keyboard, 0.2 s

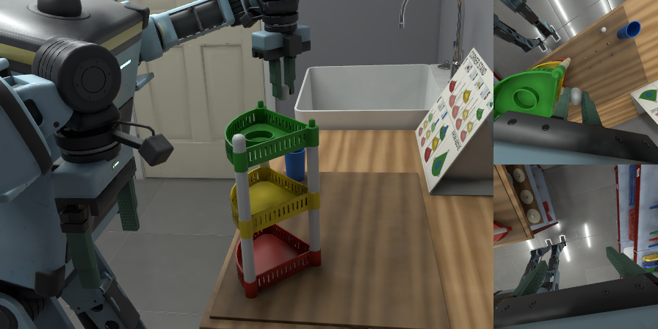R -185 349 569, 0 100 0, -18 0 -98, 110. L 49 337 1112, -1 100 1, 82 0 57, 21. Base. Camera 676, -3 41 91, 100 7 0

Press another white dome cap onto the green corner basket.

L> d15 r4 s45 x21
